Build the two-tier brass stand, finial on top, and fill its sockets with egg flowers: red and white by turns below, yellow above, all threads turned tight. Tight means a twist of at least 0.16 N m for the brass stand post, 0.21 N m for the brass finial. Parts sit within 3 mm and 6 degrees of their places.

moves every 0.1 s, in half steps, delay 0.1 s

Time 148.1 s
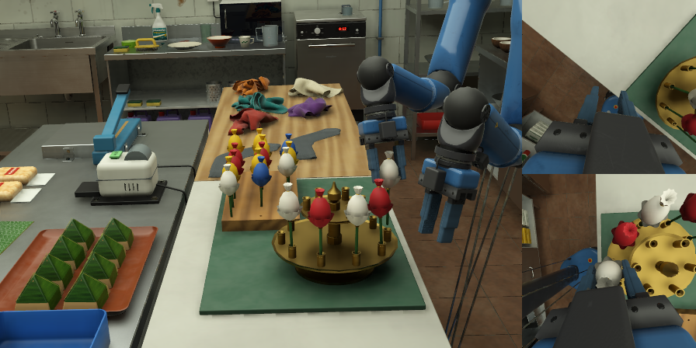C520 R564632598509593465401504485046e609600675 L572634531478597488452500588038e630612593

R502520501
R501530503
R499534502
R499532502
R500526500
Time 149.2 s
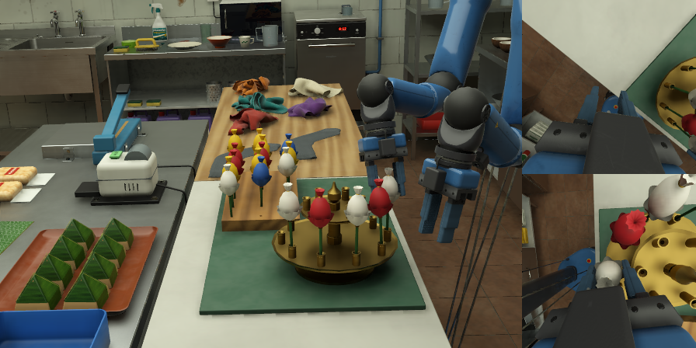C520 R564641598509593465401504485046e610602677 L572634531478597488452500588038e630612593

hold
hold
hold
R499486502
R499460504
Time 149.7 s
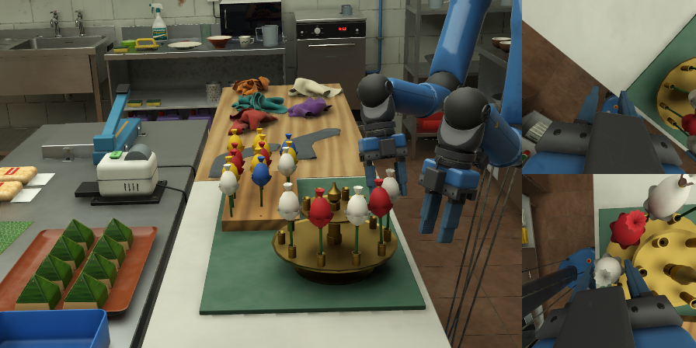C520 R564640598509593465401504485054e610602677 L572634531478597488452500588038e630612593

R492436514
R479422533497502501500
R464430555
R452456576500504500500
R444482590
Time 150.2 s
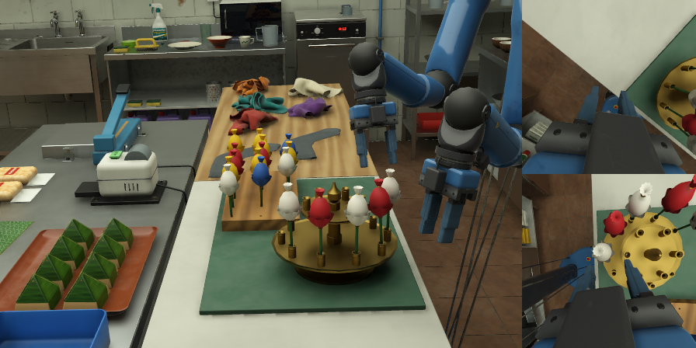C520 R556623610507593464401503487054e606601680 L572634531478597488452500588038e630612593

R443500594500504500500
R443506592500504500500
R441508591500504500500
R441508591500504500500
R441508591500504500500
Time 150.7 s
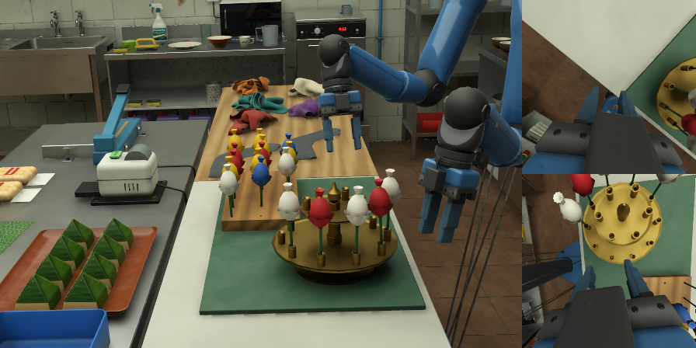C520 R541624633506593463401503490054e602602688 L572634531478597488452500588038e630612593

R441508591500506500500
R441508591
R441508591499504502500
R443510592499506502500
R443512592500508500500
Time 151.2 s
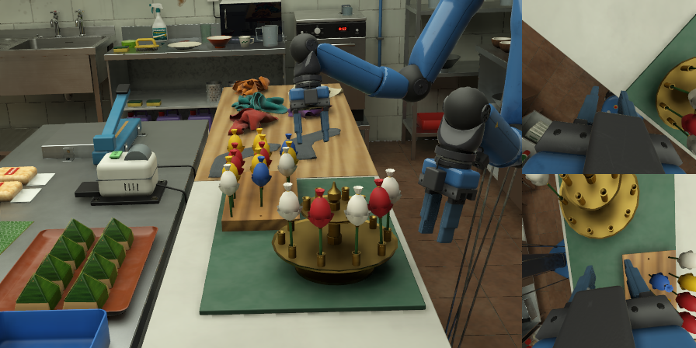C520 R525627658505592462400503494054e596601697 L572634531478597488452500588038e630612593

R440514590499510502500
R440516590499512502500
R440518589499512502500
R440520589499514502500
R440522589499516504500
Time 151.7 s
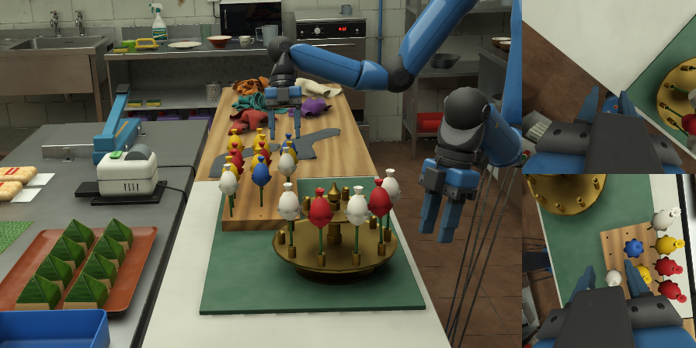C520 R509631683500592460400502504054e587596707 L572634531478597488452500588038e630612593

R442524583499516504500
R448522574499516504500
R459518557499514504500
R473512537499510502500
R487506518
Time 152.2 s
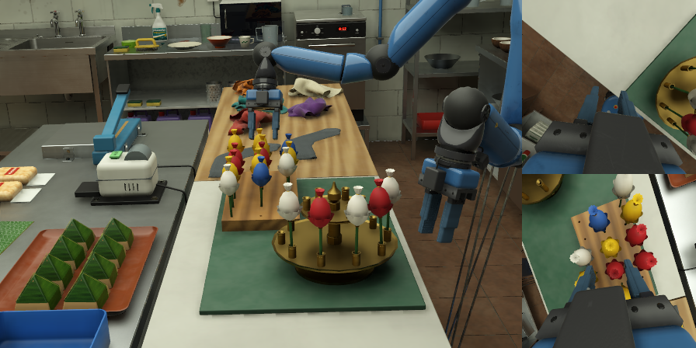C520 R495637703493591458402500518054e579589716 L572634531478597488452500588038e630612593

R495502507
hold
hold
hold
R502522501
R502544501
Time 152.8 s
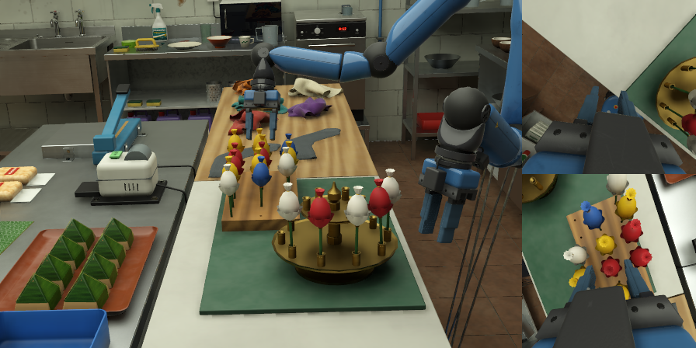C520 R494638704492591459402500519054e578588718 L572634531478597488452500588038e630612593

R501558503
R499562502
R500556500
R500542500500502500488
R500522500
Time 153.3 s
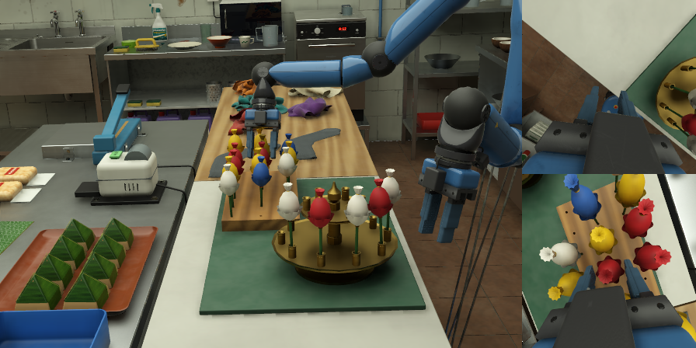C520 R494653704492591459402500519054e577587718 L572634531478597488452500588038e630612593

R500508500
hold
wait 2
R500500500500500500494
hold
hold
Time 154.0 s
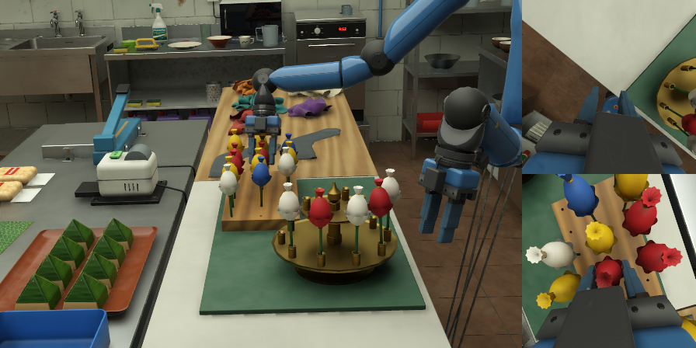C520 R494656704492591459402500519046e576587718 L572634531478597488452500588038e630612593

R502474501
R503444499
R505418498
R508402495
R518396481499500502500
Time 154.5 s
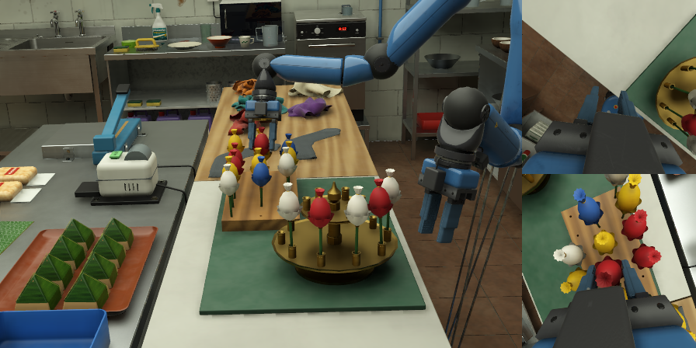C520 R494642704492591459402500520046e578589718 L572634531478597488452500588038e630612593

R528404466497500503500
R540422447495500507500
R549438429495500509500
R557456419495500509500
R559468413493500508500
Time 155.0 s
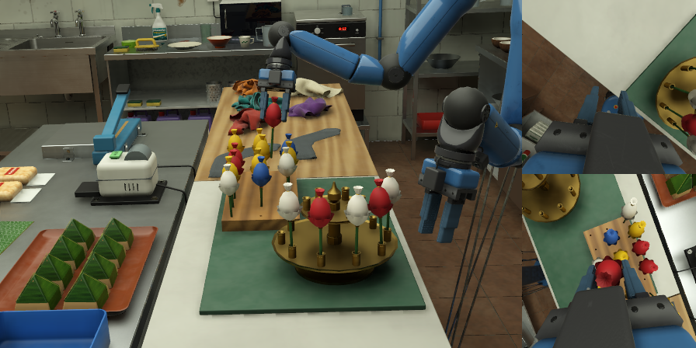C520 R504620691485589457402494521046e586596713 L572634531478597488452500588038e630612593

R560478410493502508500
R560484410495502507500
R562488410496500505500
R562492410
R562498410
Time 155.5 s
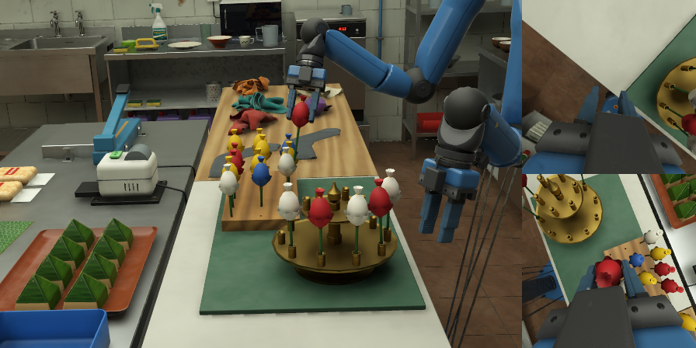C520 R521615667479586454403488522046e601604705 L572634531478597488452500588038e630612593

R562504412499500497500
R563508413500500496500
R563512413502498494500
R563518413503498493500
R561522414502498490500
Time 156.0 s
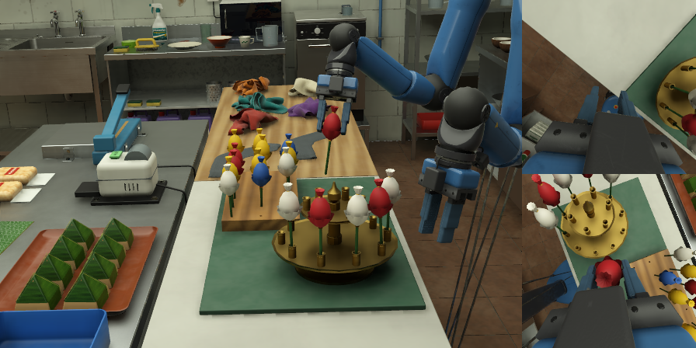C520 R538617642482587455403491522046e611607698 L572634531478597488452500588038e630612593

R560526416503498486500
R559530418506496485500
R555530423505496487500
R550530431502498488500
R534532457
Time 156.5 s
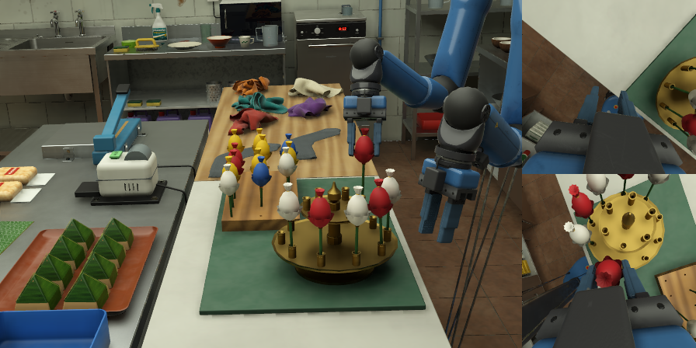C520 R555625620494591458402502520046e614607690 L572634531478597488452500588038e630612593

R516530480
R504520495
hold
R499500502
R500500500
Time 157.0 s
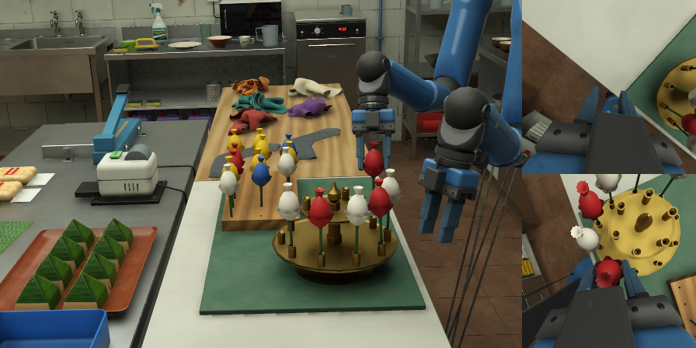C520 R558631615496591458402504519046e616607689 L572634531478597488452500588038e630612593

hold
hold
R502502501497500501500
R501508503495500502500
R501516503
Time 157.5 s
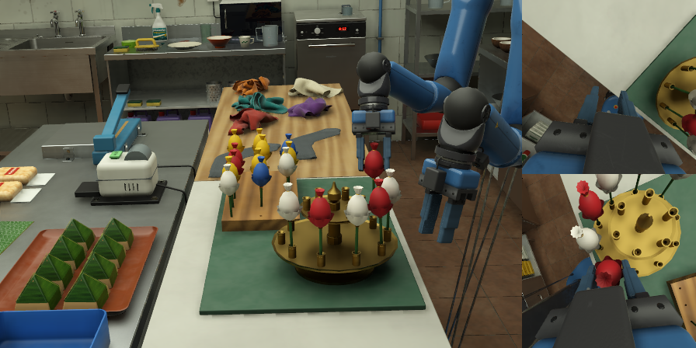C520 R558632615495590457402504519046e617607689 L572634531478597488452500588038e630612593

R499522502
R500528500
R500530500
R500526500
R500518500
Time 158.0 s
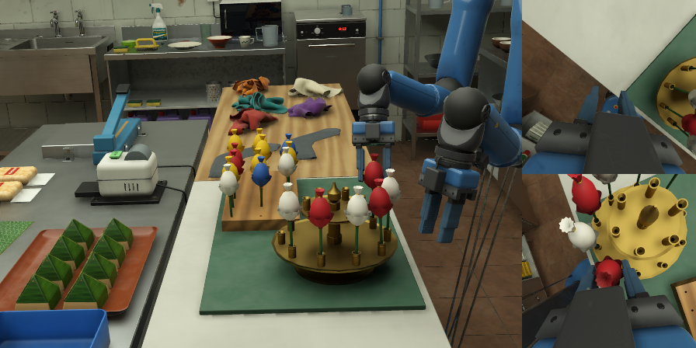C520 R558639615495590456402504519046e619609692 L572634531478597488452500588038e630612593

hold
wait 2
R500500500500500500510
R500500500500500500508
hold
hold
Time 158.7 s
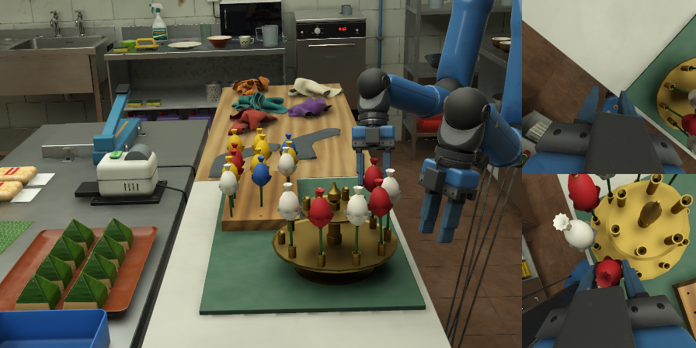C520 R558641615495590456402504519046e619609692 L572634531478597488452500588038e630612593

hold
hold
R499486502
R499460502
R493434508
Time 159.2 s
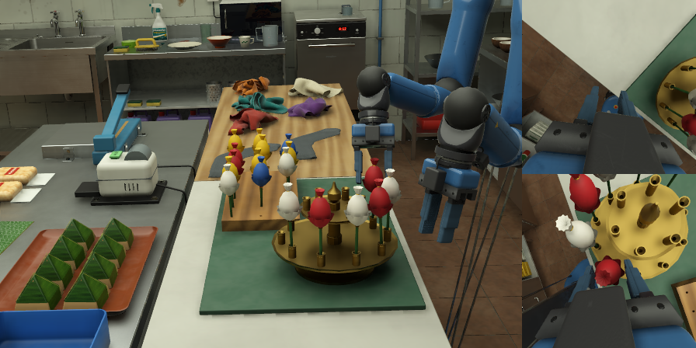C520 R558636616495590456402503519054e618608691 L572634531478597488452500588038e630612593

R483414521
R470416540
R452436559
R440466573
R432492581500502500500
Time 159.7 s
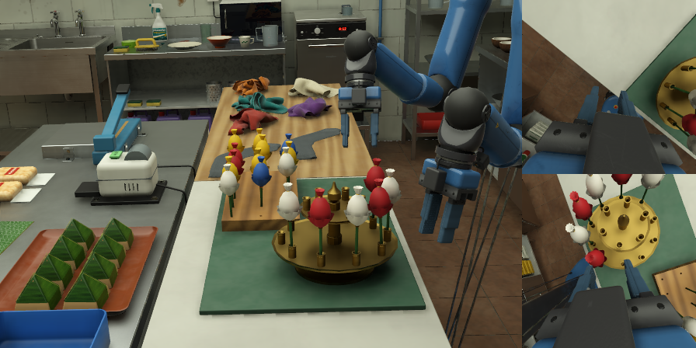C520 R547618628494590456402503519054e609606691 L572634531478597488452500588038e630612593

R432510583
R432520581500502500500
R431522580499504502500
R431522580499506502500
R429522580499508502500
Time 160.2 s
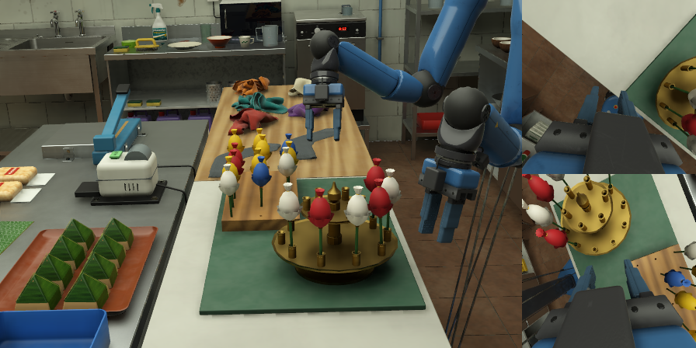C520 R530623649493589455402503522054e604604697 L572634531478597488452500588038e630612593

R429522580497510501500
R427520579497514503500
R425518578499516504500
R426518576497516503500
R426516576497518503500
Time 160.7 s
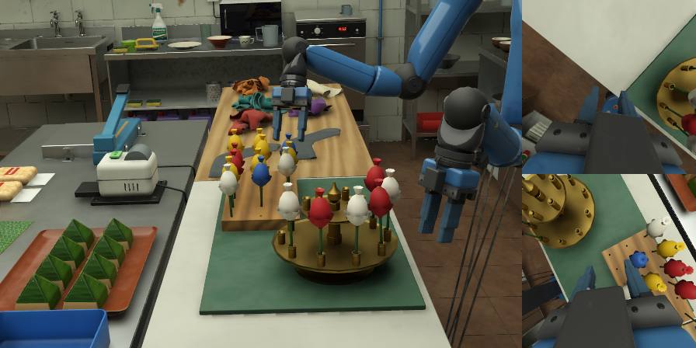C520 R510628670487588454406503533054e595601704 L572634531478597488452500588038e630612593

R423514578497522503500
R421514577496524505500
R419514576495526507500
R418512575495528507500
R423510571496526505500
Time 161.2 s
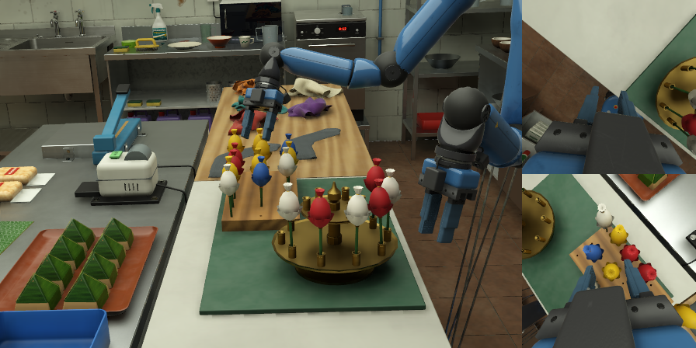C520 R488633692474585454414502552054e584594712 L572634531478597488452500588038e630612593

R431510563496524505500
R448512546496520505500
R474518522498512506500
R491516507
R498508499501502503500
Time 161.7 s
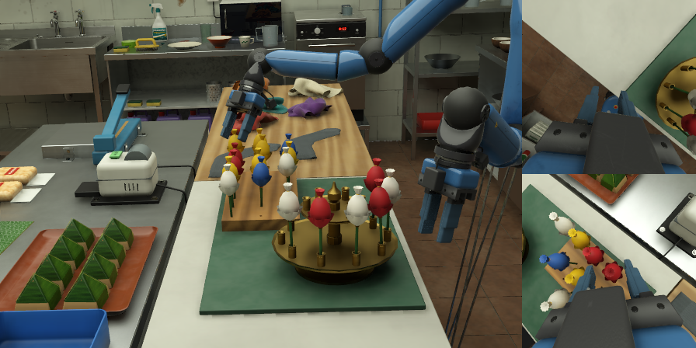C520 R474637704463582456424501565054e575586719 L572634531478597488452500588038e630612593

hold
hold
hold
hold
R500522500
R502544501
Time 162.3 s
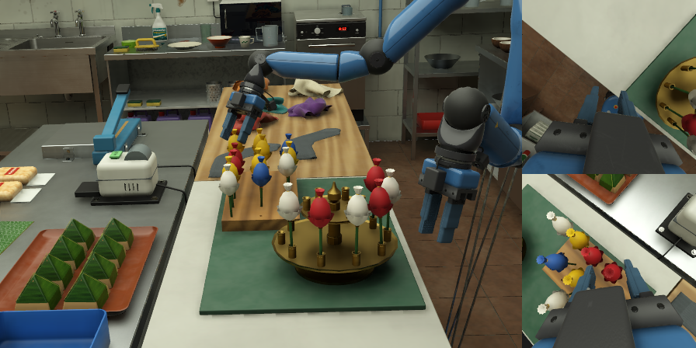C520 R474638704462582457424500566054e575586718 L572634531478597488452500588038e630612593

R502558501
R501562503
R502554501
R500540500500500500488
R500524500
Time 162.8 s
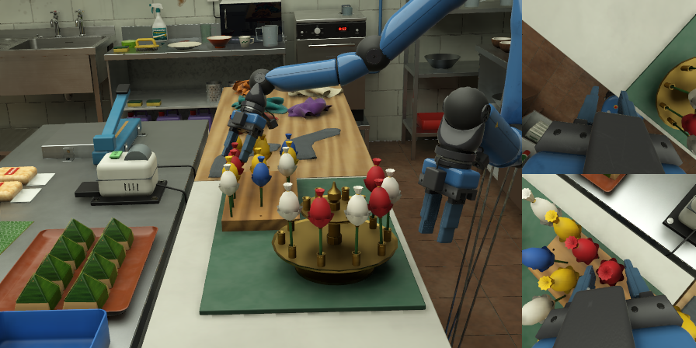C520 R475652704463582456424500565054e573583719 L572634531478597488452500588038e630612593

R500508500
hold
hold
R500502500500500500494
hold
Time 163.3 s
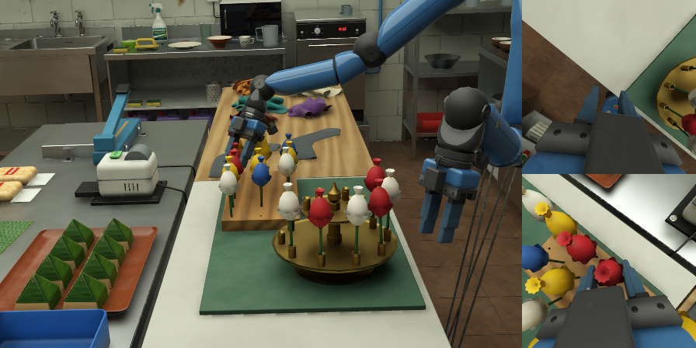C520 R474655704462582456424500565046e571581719 L572634531478597488452500588038e630612593

hold
hold
R502478501
R503450499501500498500
R506420496
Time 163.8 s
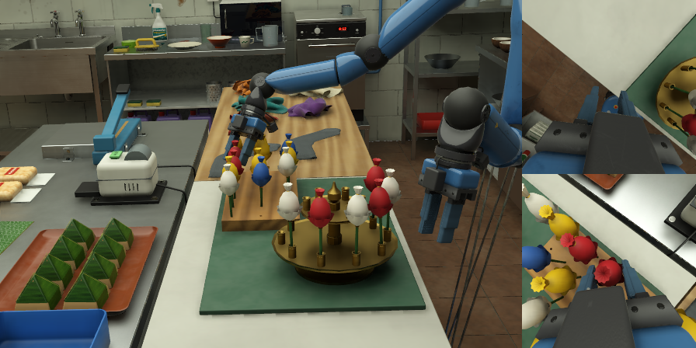C520 R475652705463582457424500566046e572583719 L572634531478597488452500588038e630612593

R508402490499498497500
R511398483500498496500
R511400472500498496500
R515408456500498496500
R518418441
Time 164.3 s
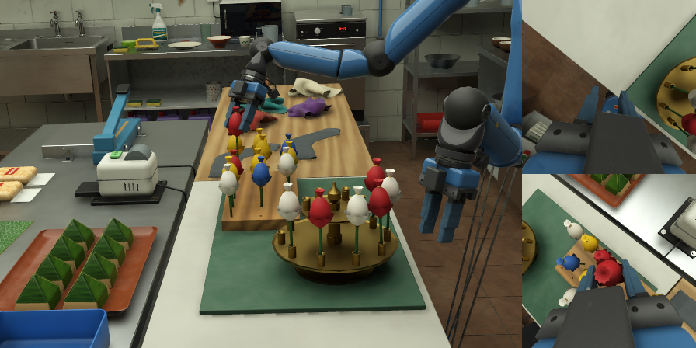C520 R477626700465583457424502565046e576587717 L572634531478597488452500588038e630612593

R521436422499498497500
R524456409499496497500
R526474403
R528488399498496499500
R526504399
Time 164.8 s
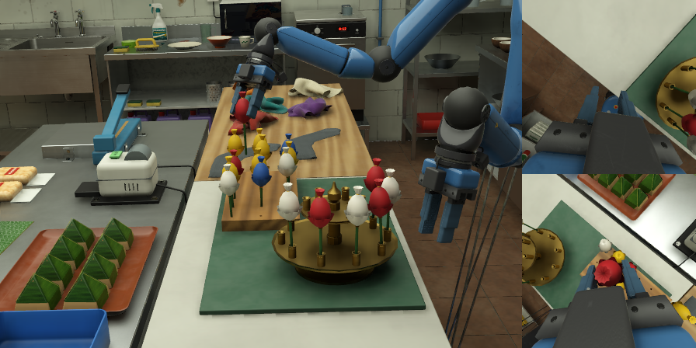C520 R484614677468584456423504563046e578589708 L572634531478597488452500588038e630612593

R525514400
R525518402499498502500
R525518400499496502500
R525518400
R525518400498496499500
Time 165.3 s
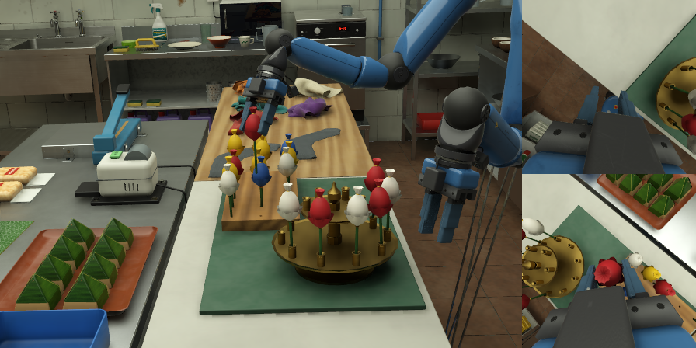C520 R491618649469583455421504561046e583592696 L572634531478597488452500588038e630612593

R525518400497494501500
R525516400497494501500
R525516400497494501500
R526516403499494502500
R526516403499492502500
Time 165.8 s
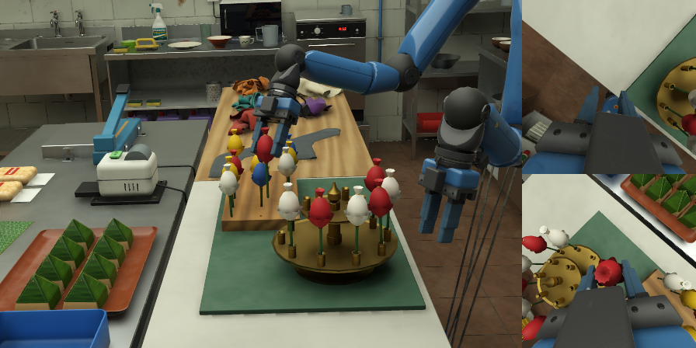C520 R498623621471583452418504557046e585591685 L572634531478597488452500588038e630612593

R526514405497492501500
R523512419497494501500
R517510438497494501500
R510518468501496498500
R504524489
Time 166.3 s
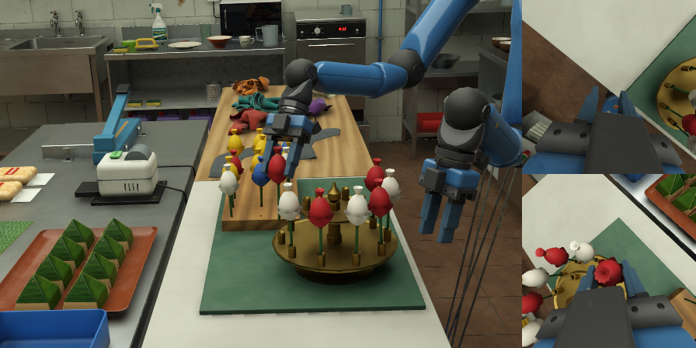C520 R503627599473582449415504552046e586586674 L572634531478597488452500588038e630612593

R501520498
hold
hold
hold
R501510503
R501520503
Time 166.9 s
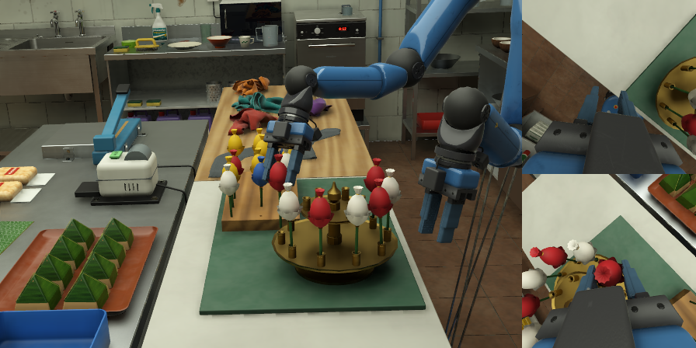C520 R504631599474582449415505552046e585585673 L572634531478597488452500588038e630612593

R501530503
R499534502
R499532502
R500524500
R502512501
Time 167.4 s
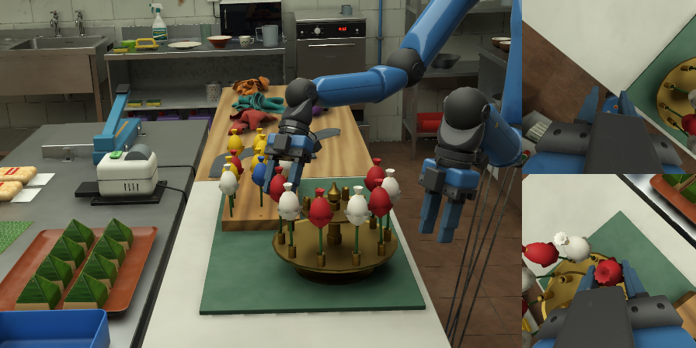C520 R503639599474582449414505552046e585585673 L572634531478597488452500588038e630612593

R502502501
hold
hold
R500500500500500500510
R500500500500500500508
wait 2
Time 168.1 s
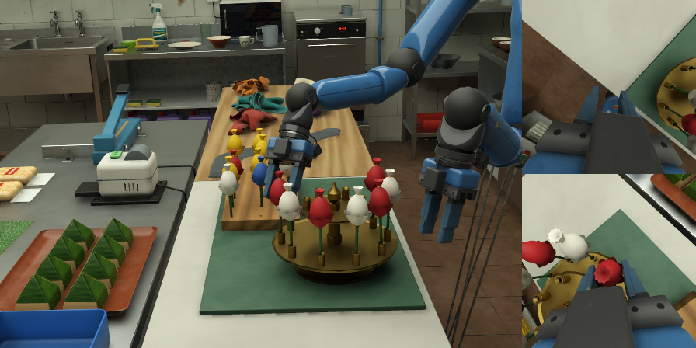C520 R504640599474582449415505552046e585585673 L572634531478597488452500588038e630612593

hold
hold
R502484501
R501460503
R500440517
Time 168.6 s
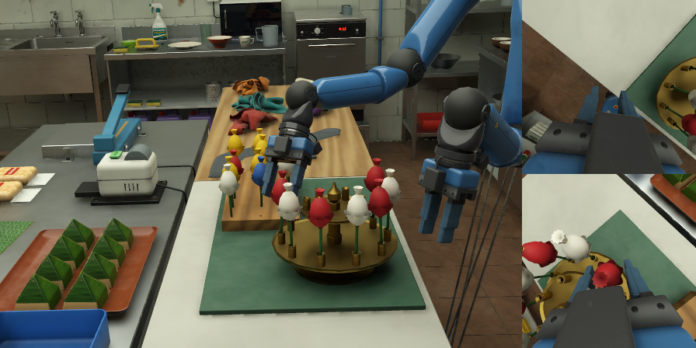C520 R504638599474582449415505552054e585586673 L572634531478597488452500588038e630612593

R502426539503500499500
R505436564505500498500
R506466590505500498500
R507496605506500496500
R508514608508500497500
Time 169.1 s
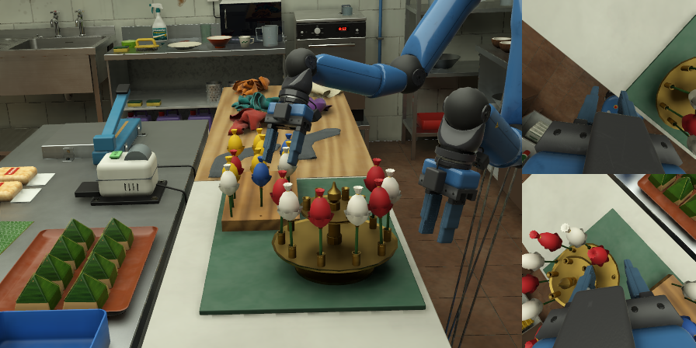C520 R505624616475584452415504552054e588591680 L572634531478597488452500588038e630612593

R508520608508500497500
R510522609508500495500
R509522611510500495500
R508524608513500494500
R508524608513502494500
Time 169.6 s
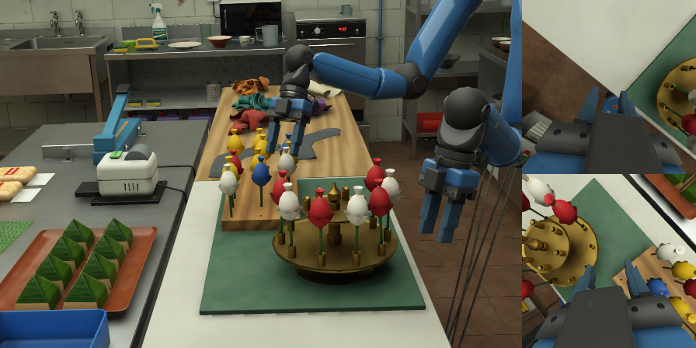C520 R507629646478589459415503553054e593598693 L572634531478597488452500588038e630612593

R509522611513502494500
R509522611514500492500
R509520611516500493500
R509520604516502493500
R509518593514502492500
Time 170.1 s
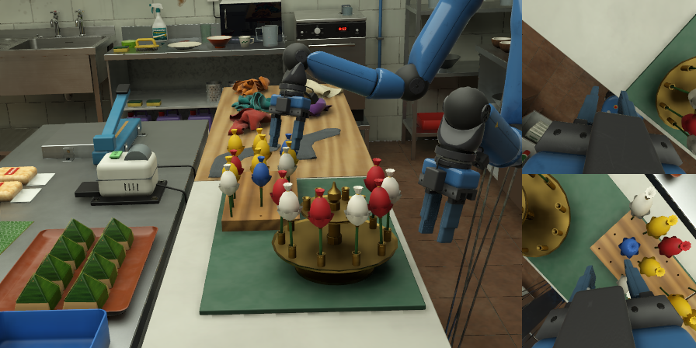C520 R509635676483594471416501554054e596601702 L572634531478597488452500588038e630612593

R506514573511500494500
R504508546508500497500
R501504524
R501500509503500499500
R501500503
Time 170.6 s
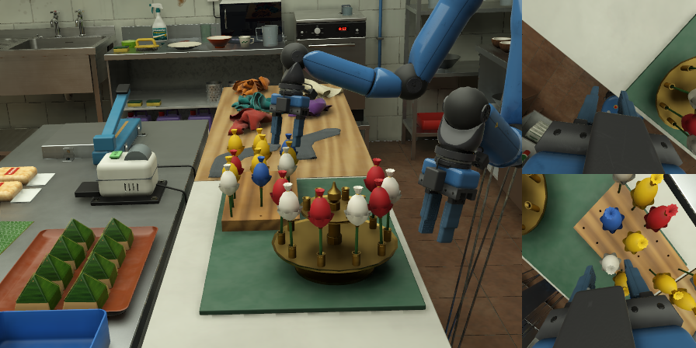C520 R510638690486596478416500554054e596602707 L572634531478597488452500588038e630612593

hold
hold
R500520500
R500544500
R502558501
R502562501
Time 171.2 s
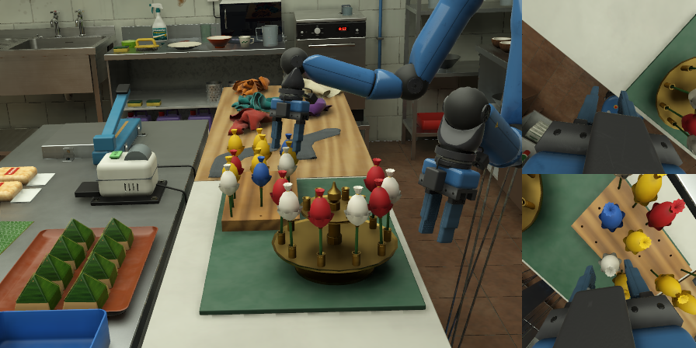C520 R511643690487597478416501554054e597602707 L572634531478597488452500588038e630612593

R502556501
R500542500499500502488
R500524500
R500508500
hold
